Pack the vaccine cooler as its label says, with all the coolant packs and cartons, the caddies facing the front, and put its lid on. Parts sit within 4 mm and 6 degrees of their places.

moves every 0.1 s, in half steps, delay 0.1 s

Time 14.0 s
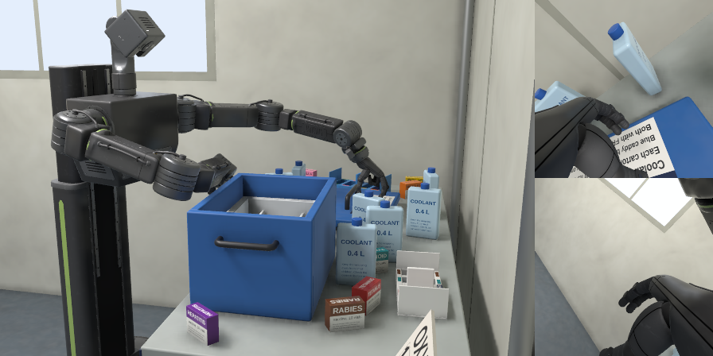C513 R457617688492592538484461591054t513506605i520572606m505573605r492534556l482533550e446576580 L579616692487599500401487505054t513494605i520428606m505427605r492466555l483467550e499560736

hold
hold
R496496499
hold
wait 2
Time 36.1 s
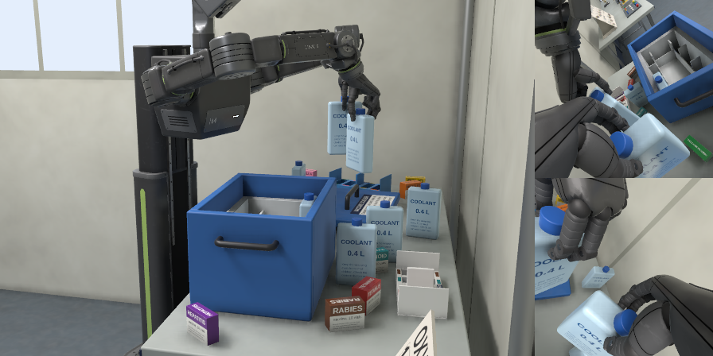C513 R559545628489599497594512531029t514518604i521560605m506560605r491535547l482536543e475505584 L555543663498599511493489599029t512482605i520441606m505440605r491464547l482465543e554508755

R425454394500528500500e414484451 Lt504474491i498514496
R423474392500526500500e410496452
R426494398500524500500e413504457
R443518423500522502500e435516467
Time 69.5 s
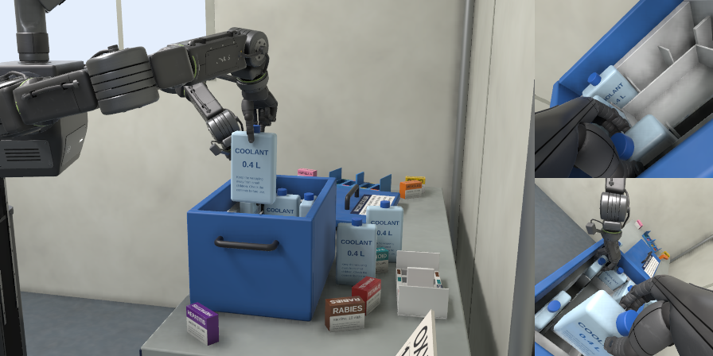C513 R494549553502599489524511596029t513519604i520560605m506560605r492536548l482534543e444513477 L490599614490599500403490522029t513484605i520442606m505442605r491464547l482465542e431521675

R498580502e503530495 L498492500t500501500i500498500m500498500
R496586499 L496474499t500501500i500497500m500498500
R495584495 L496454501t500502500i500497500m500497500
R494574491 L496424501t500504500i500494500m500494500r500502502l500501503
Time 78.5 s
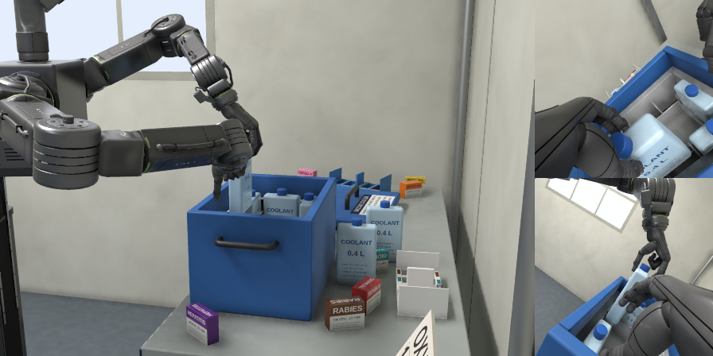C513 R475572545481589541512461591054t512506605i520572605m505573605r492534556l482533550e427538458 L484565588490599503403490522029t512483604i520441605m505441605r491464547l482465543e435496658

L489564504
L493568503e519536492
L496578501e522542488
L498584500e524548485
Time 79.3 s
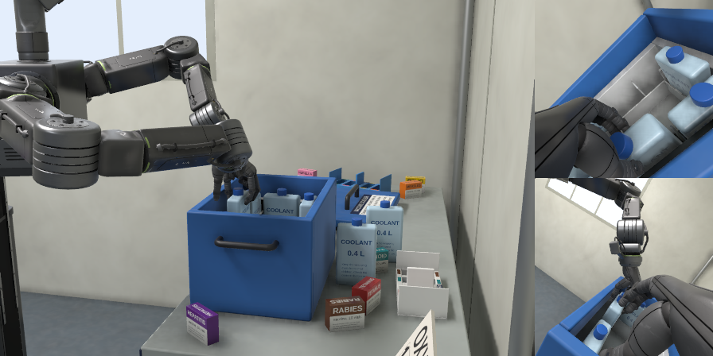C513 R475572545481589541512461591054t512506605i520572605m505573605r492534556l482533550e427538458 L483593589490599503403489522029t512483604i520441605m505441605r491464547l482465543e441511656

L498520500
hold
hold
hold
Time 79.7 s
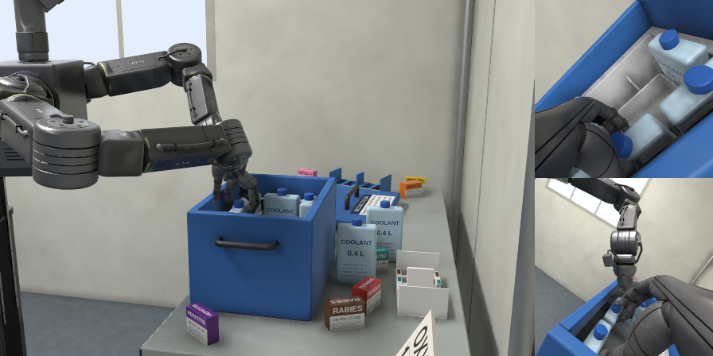C513 R475572545481589541512461591054t512506605i520572605m505573605r492534556l482533550e427538458 L483599589490599503403490522029t512483604i520441605m505441605r491464547l482465543e443515655

Lt501486497i499507498m500507498
Lt501500500i500501500m500501500
Lt500501500i500499500m500499500
L496490501t500501500i500498500m500498500
L496472501t500501500i500498500m500498500
L498448502t500502500i500497500m500497500
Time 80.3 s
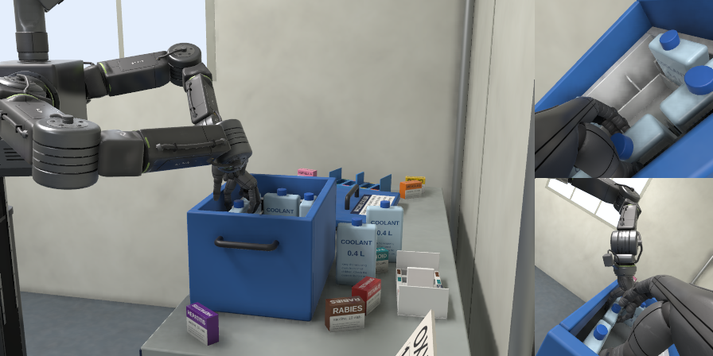C513 R475572545481589541512461591054t512506605i520572605m505573605r492534556l482533550e427538458 L483598589490599503403490522033t512485605i520440605m505440605r491464547l482465543e443514655

L498420502t500504500i500495500m500495500r500502502l500500502
L498402500500504498500t500502500i500496500r500501502l500501503e478440512
L498412500499518494500r500502505l500502505e475448519
L498436500496532491500t500501500i500498500m500498500r500500504e476466525
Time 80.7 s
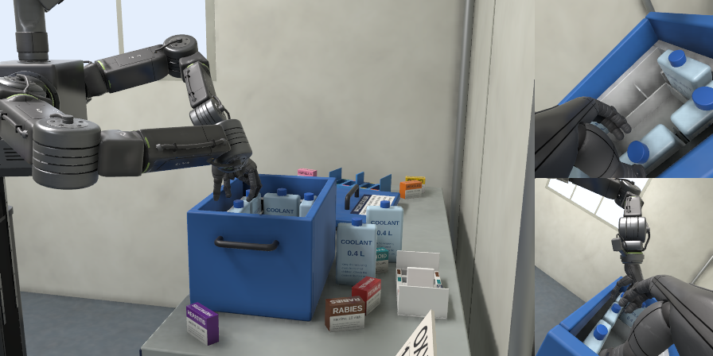C513 R475572545481589541512461591054t512506605i520572605m505573605r492534556l482533550e427538458 L483584589491600503403491523041t512488605i520435605m505435606r491465549l482466545e439505658

L498458500495540487500t500506500i500493500m500493500r500500503l500500503
L502466502493544485500i500493500r500500502l501500501
L502468502493544485500r500500502l501500501
L504468499492544487500l501500501
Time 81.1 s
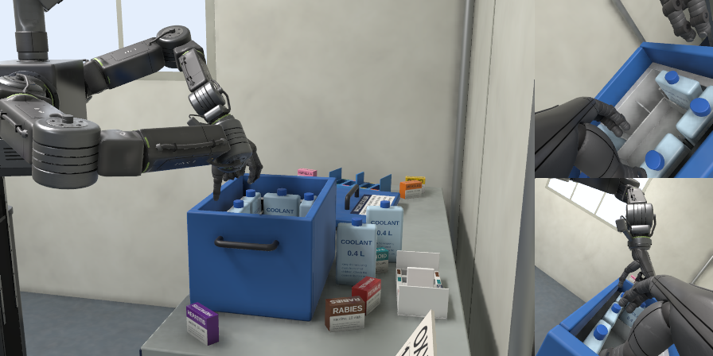C513 R475572545481589541512461591054t512506605i520572605m505573605r492534556l482533550e427538458 L484577588499600501411499546052t512493605i520429605m505428606r491466553l482467548e435503664

L506468499490544488500l500500501
L510470498490546488500r500500501l500500501
L512474498488546488500
L516476497488544490500
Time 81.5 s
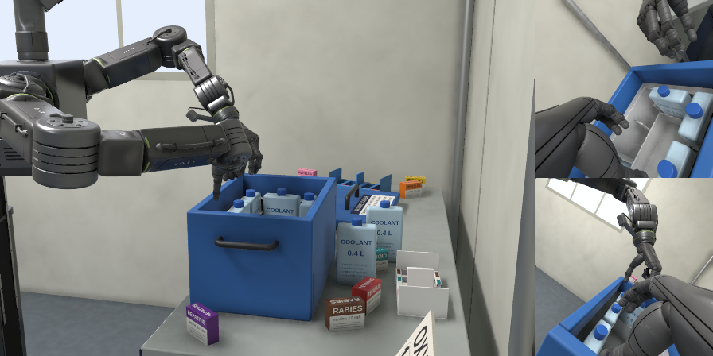C513 R475572545481589541512461591054t512506605i520572605m505573605r492534556l482533550e427538458 L485572588505600496425507565054t512494605i520428605m505428606r491465554l482467549e432502667

L519478494486544490500r500501501
L523480494486544490500
L525486493486546490500
L525490493484546493500
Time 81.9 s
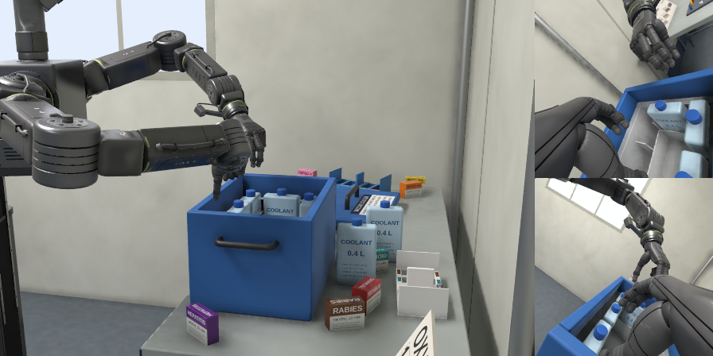C513 R475572545481589541512461591054t512506605i520572605m505573605r492534556l482533550e427538458 L489568587509599487445516582054t512494605i520428605m505428606r491466555l482467550e432507670

L525496493484546493500
L525500493482546493500
L527504491483546495500
L525510491483544497500
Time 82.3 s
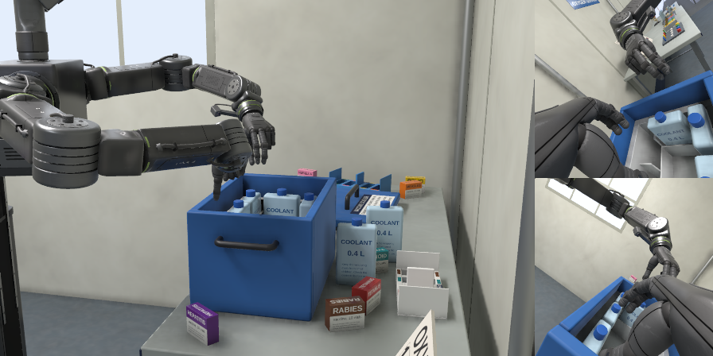C513 R475572545481589541512461591054t512506605i520572605m505573605r492534556l482533550e427538458 L494567585508597476470526592054t512494605i520428605m505428606r491466556l482467550e435523671

L521516494485544497500
L515522495485542497500
L510522498487536498500e522536453
L504518499490528500500
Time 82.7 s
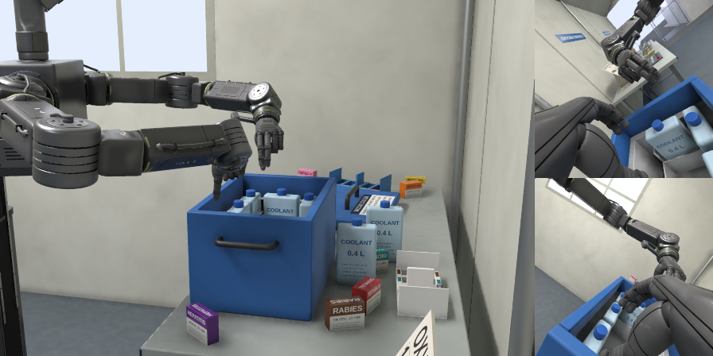C513 R475572545481589541512461591054t512506605i520572605m505573605r492534556l482533550e427538458 L499570583500593464498536593054t512494605i520428605m505428606r491466556l482467550e440536662

L500510500494516499500
hold
hold
hold
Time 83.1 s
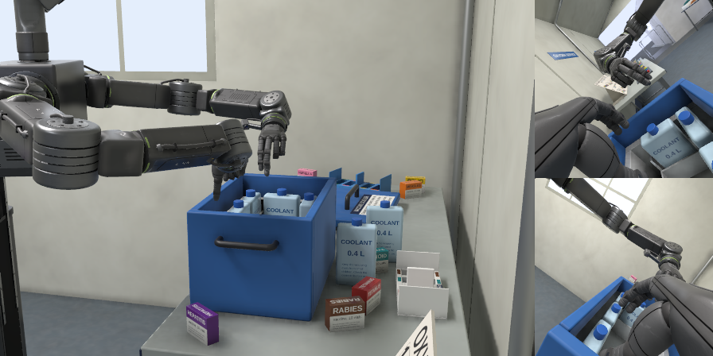C513 R475572545481589541512461591054t512506605i520572605m505573605r492534556l482533550e427538458 L499572583497592461507539592054t512494605i520428605m505428606r491466556l482467550e441538659

L498498502500500500500
B505503500
B513508500
B523514500
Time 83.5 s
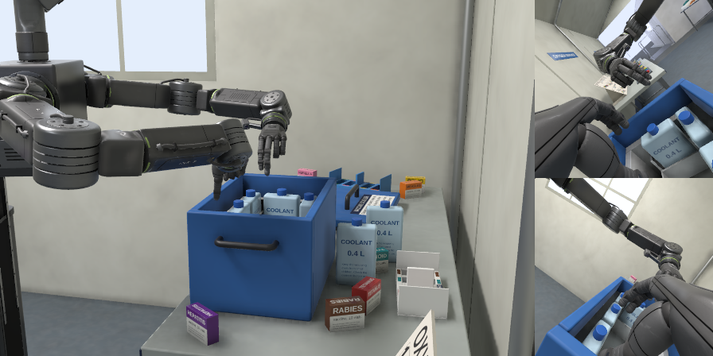C513 R477572546482589541512461591054t512506605i520572605m505573605r492534556l482533550e429538460 L500571584497592461508539592054t512494605i520428605m505428606r491466556l482467550e444538661

L503504507 B532519500
B540523500
B545527500
B549530500
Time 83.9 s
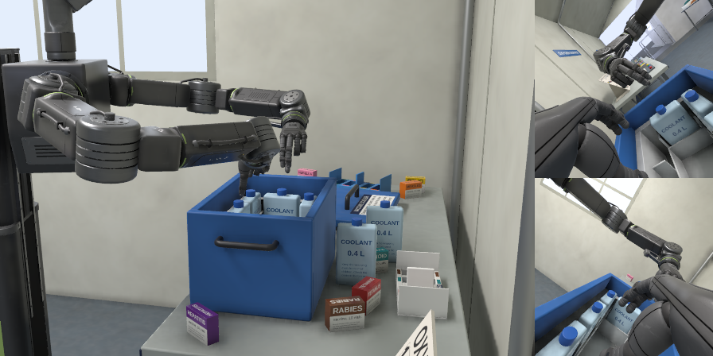C513 R493572557481589541512461591054t512506605i520572605m505573605r492534556l482533550e444538471 L517572596497592461507539592054t512494605i520428605m505428606r491466556l482467550e459538672

B552531499
B553531499
B551530500
B548529500
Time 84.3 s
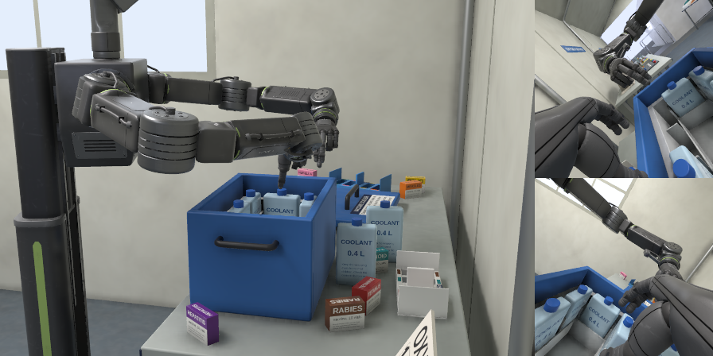C513 R511572571481589541513461591054t512506605i520572605m505573605r492534556l482533550e460538482 L535572609497592461508539592054t512494605i520428605m505428606r491466556l482467550e475538683

B544526500
L494496499 B537522500
B529517500
B520512500
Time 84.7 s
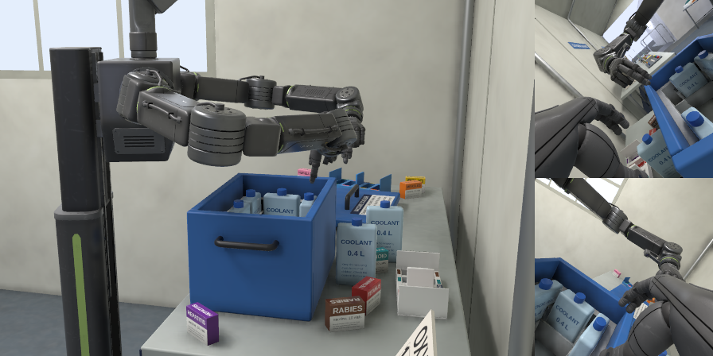C513 R528572583481589541513461591054t512506605i520572605m505573605r492534556l482533550e478538495 L552572621496592461507539592054t512494605i520428605m505428606r491466556l482467550e493538696

B511507500
B507501500
B513496500
B525491500
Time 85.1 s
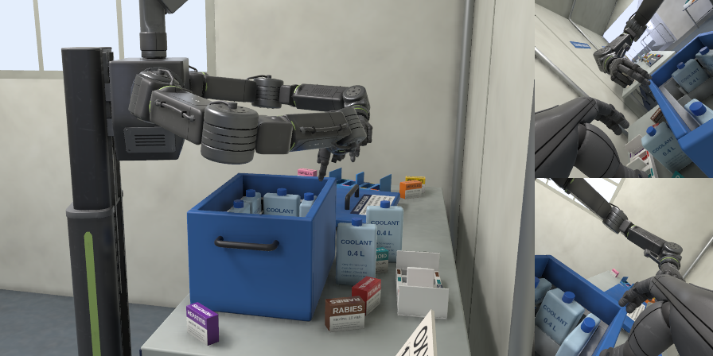C513 R532572586482589541512461591054t512506605i520572605m505573605r492534556l482533550e483538498 L556571624497592461508539592054t512494605i520428605m505428606r491466556l482467550e498538700

B535488500
B538488500
B533490500
B522493500
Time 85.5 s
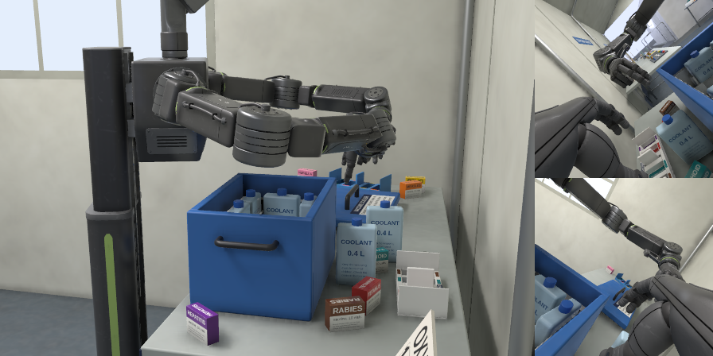C513 R551573581481589541513461591054t512506605i520572605m505573605r492534556l482533550e501538495 L575573619496592461507539592054t512494605i520428605m505428606r491466556l482467550e516538696

hold
hold
hold
hold
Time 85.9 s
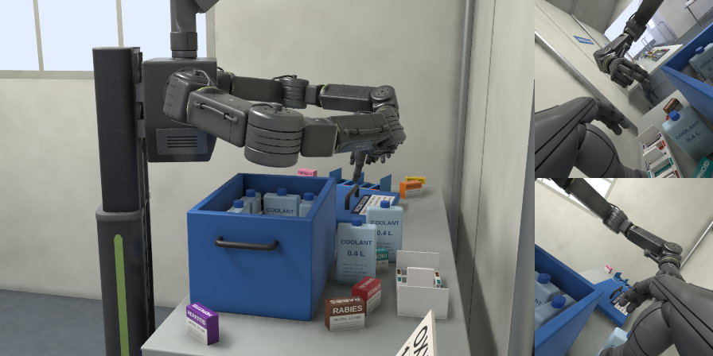C513 R550572581482589541512461591054t512506605i520572605m505573605r492534556l482533550e502537494 L574571619497592461508539592054t512494605i520428605m505428606r491466556l482467550e517538696

hold
hold
hold
hold
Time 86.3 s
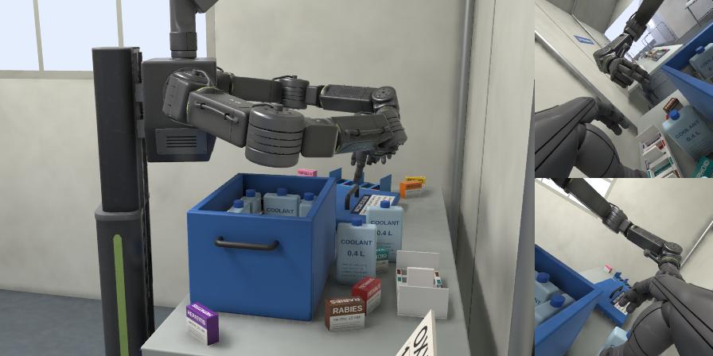C513 R552572581481589541513461591054t512506605i520572605m505573605r492534556l482533550e503538494 L575572619496592461508539592054t512494605i520428605m505428606r491466556l482467550e518538695

hold
hold
hold
R502522500
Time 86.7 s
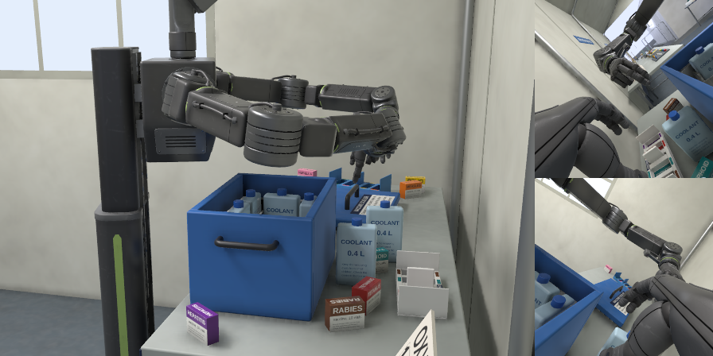C513 R551572581481589541513461591054t512506605i520572605m505573605r492534556l482533550e502538494 L575572619497592461508539592054t512494605i520428605m505428606r491466556l482467550e517538695

R504548499
R506582499
R508600499
R506606499
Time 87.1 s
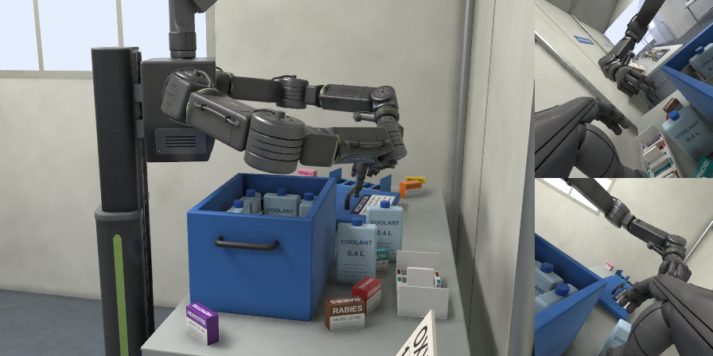C513 R552581581481589541513461591054t512506605i520572605m505573605r492534556l482533550e503541495 L575572619497592461508539592054t512494605i520428605m505428606r491466556l482467550e517538695

R502602498e510540519
R498594500e510536519
R498586500t500502500i500497500m500497500e508536519
R498574500t500504500i500494500m500495500e508534519
